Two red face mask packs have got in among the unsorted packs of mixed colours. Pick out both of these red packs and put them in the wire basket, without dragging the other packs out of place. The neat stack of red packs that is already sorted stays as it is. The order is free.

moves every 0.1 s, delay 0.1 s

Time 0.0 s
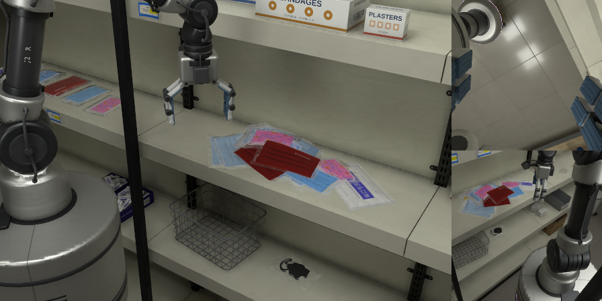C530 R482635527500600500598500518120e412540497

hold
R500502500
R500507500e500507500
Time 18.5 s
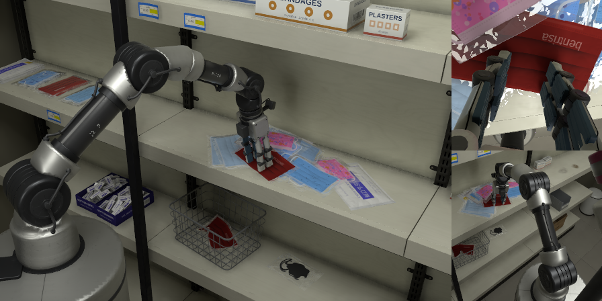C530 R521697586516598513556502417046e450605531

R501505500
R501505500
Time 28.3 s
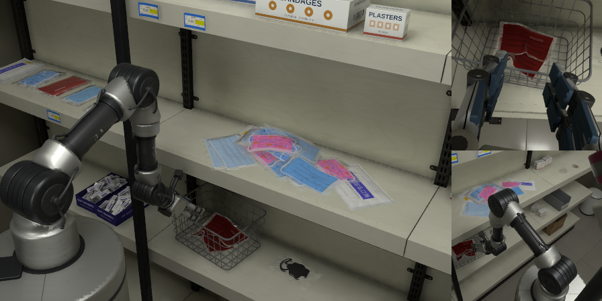C530 R465751597538572558575513435056e439623556

R477478467492498504504
R481482473493498502500
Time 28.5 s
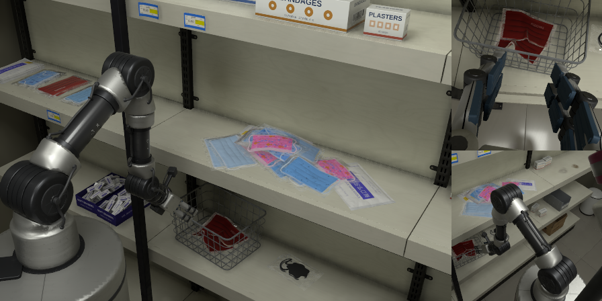C530 R460746590535576555575512435060e437615553

R487486481495499501500
R493492491
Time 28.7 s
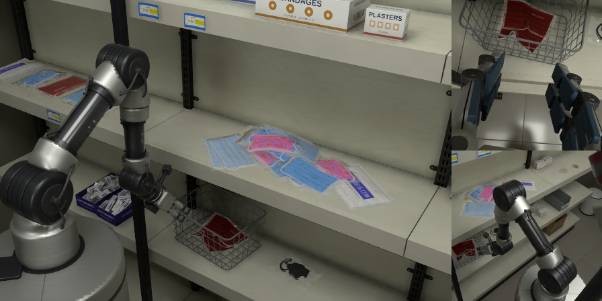C530 R457742585534578552576509435060e435611551

R498497497
hold
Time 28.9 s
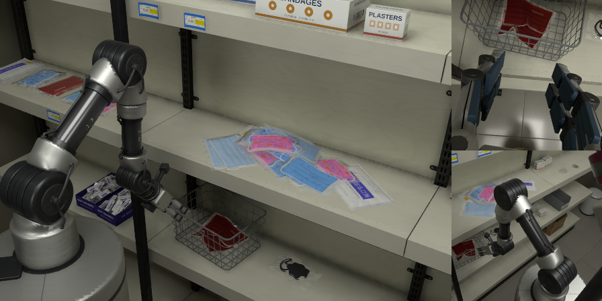C530 R457742585534579552576509435060e434610550

hold
hold
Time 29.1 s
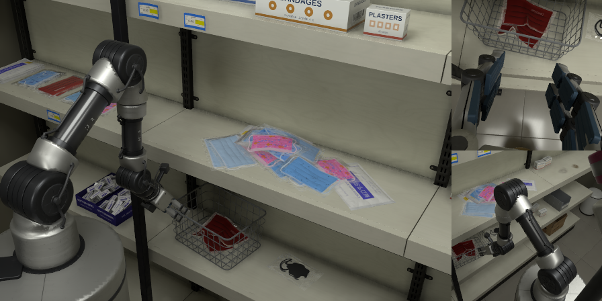C530 R457742585534579551576509435060e434610550

hold
hold
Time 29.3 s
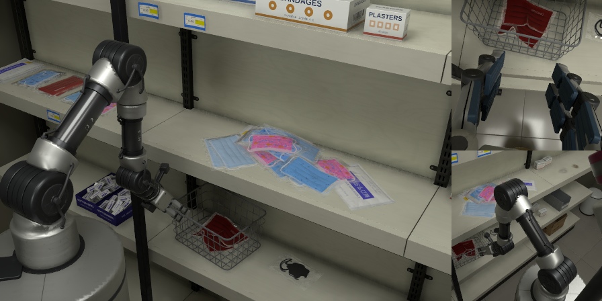C530 R457742585534579551576509435060e434610550

hold
hold
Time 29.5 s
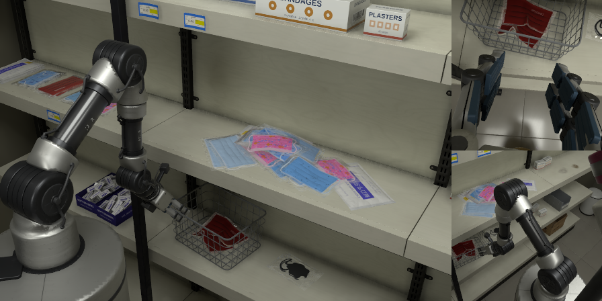C530 R457742585534579551576509435060e434610550

hold
hold
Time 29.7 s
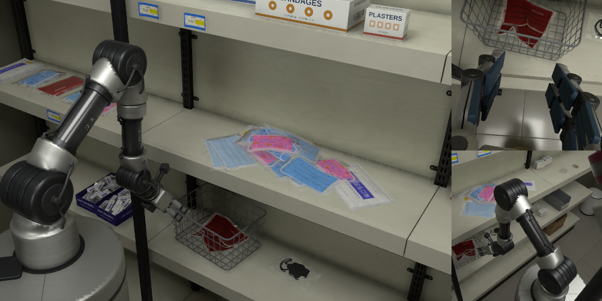C530 R457742585534579551576509435060e434610550

done
